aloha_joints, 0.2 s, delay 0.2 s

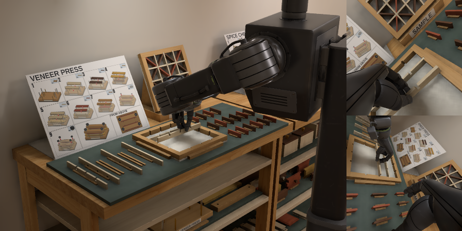R joints -38 62 38 118 83 -62 -24, 379 -413 163, 0 0 -100, 87 50 0, 81, tips 13 -11 103, 20 89 104, 5 90 105, -9 33 56, -18 32 50. L joints 62 -9 -93 71 31 -73 73, 470 -186 56, -7 5 -100, -95 29 8, 2, tips 12 -33 105, 18 -48 104, 4 -47 104, -8 -34 56, -18 -33 50. Torso joints 831. Base. Camera -320 1216 705, 48 -80 -35, -86 -51 0
[1.080, -0.165, -1.628, 1.247, 0.546, -1.266, 1.271, 0.03, 0.012, -0.033, 0.105, 0.018, -0.048, 0.104, 0.004, -0.047, 0.104, -0.008, -0.034, 0.056, -0.018, -0.033, 0.050, -0.668, 1.075, 0.668, 2.062, 1.446, -1.090, -0.411, 1.00, 0.013, -0.011, 0.103, 0.020, 0.089, 0.104, 0.005, 0.090, 0.105, -0.009, 0.033, 0.056, -0.018, 0.032, 0.050, 0.831, 0.000, 0.000, 0.000]

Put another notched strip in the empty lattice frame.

[1.072, -0.169, -1.633, 1.235, 0.539, -1.256, 1.271, 0.00, 0.012, -0.041, 0.102, 0.017, -0.043, 0.103, 0.003, -0.044, 0.102, -0.008, -0.034, 0.055, -0.018, -0.033, 0.050, -0.668, 1.075, 0.668, 2.062, 1.446, -1.090, -0.412, 1.00, 0.013, -0.010, 0.103, 0.019, 0.089, 0.104, 0.005, 0.090, 0.105, -0.009, 0.034, 0.056, -0.017, 0.032, 0.050, 0.831, 0.000, 0.000, 0.000]
